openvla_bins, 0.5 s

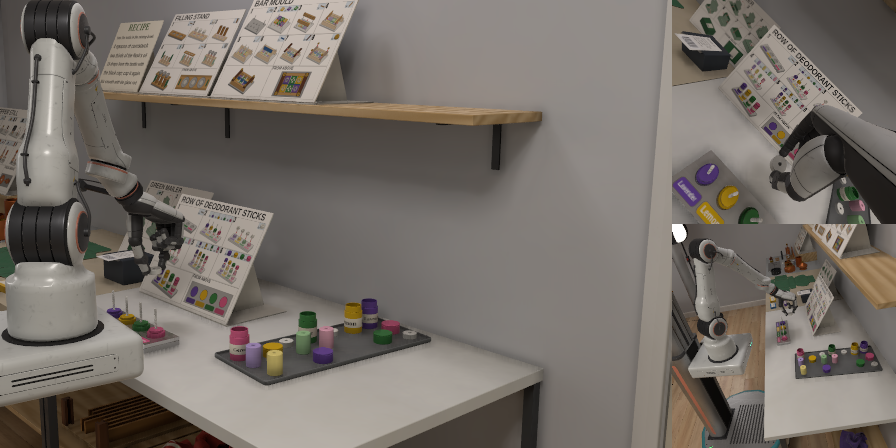R -435 96 1971, 3 98 20, 55 -18 82, 16, tips 21 39 176, 22 91 178, 9 62 102, -14 58 90, -30 56 82. Base. Camera 626, 1 -98 -19

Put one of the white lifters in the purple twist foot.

52 151 144 128 130 128 25 128 128 128 128 128 128 128 128 128 128 128 128 128 128 128 128 128 128
